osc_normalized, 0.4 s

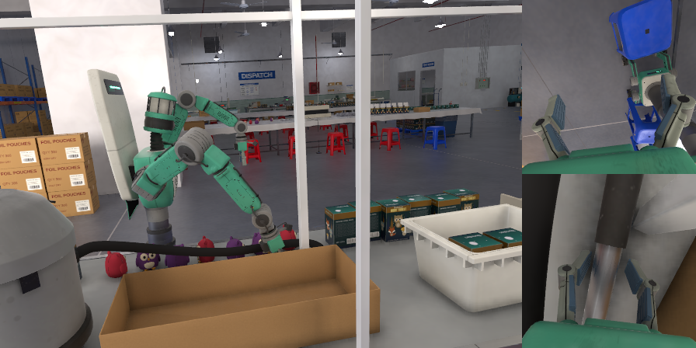R 506 -545 24, 33 6 -94, 18 -98 0, 50. L 481 315 255, 0 0 -100, 0 -100 0, 116. Base. Camera 247 -1736 646, 16 96 -22, 98 -18 -6

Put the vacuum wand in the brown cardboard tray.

[0.028, 0.005, -0.081, 0.000, 0.000, 0.000, 0.15, -0.002, 0.002, 0.000, 0.000, 0.000, 0.000, -1.00, 0.000, 0.000, 0.000]
